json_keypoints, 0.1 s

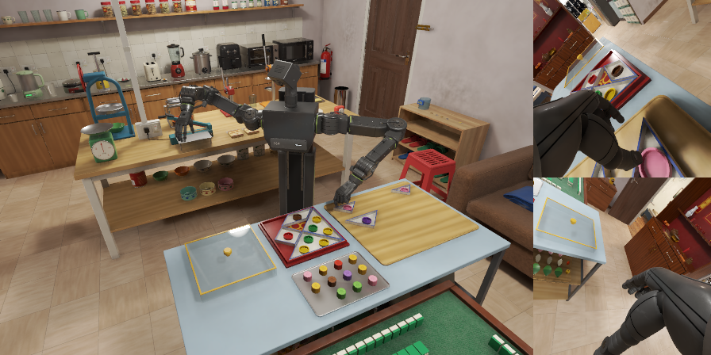R 359 -439 333, 0 0 -100, 100 0 0, 81, tips 13 -10 103, 18 89 104, 3 90 105, -11 90 102, -24 88 86. L 372 307 56, 1 0 -100, -62 78 -1, 29, tips 13 -10 105, 13 -68 105, 5 -36 62, -8 -33 55, -18 -33 50. Base. Camera 1651 340 934, -83 -25 -50, -27 96 -4
{"right": {"points": [359.2, -439.6, 453.2, 308.7, -439.5, 333.3, 409.3, -439.3, 333.0], "thumb": [12.5, -10.3, 103.3], "index": [17.8, 89.0, 104.3], "middle": [3.3, 89.6, 105.3], "ring": [-10.6, 89.9, 102.2], "little": [-23.7, 87.8, 85.8]}, "left": {"points": [371.0, 306.8, 176.3, 356.7, 326.2, 56.1, 387.4, 287.5, 56.4], "thumb": [12.7, -10.2, 104.8], "index": [12.6, -68.1, 105.3], "middle": [5.1, -36.4, 62.0], "ring": [-8.0, -33.3, 54.9], "little": [-17.8, -32.6, 49.8]}, "base": [0.0, 0.0, 0.000]}

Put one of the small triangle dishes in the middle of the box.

{"right": {"points": [359.0, -439.6, 453.2, 308.5, -439.6, 333.2, 409.1, -439.4, 333.1]}, "left": {"points": [343.3, 330.2, 162.2, 328.5, 349.3, 42.1, 359.6, 310.8, 42.3], "thumb": [12.7, -10.1, 104.8], "index": [12.6, -68.3, 105.4], "middle": [5.1, -36.4, 61.9], "ring": [-8.0, -33.3, 55.0], "little": [-17.7, -32.6, 49.9]}, "base": [0.0, -0.1, 0.000]}
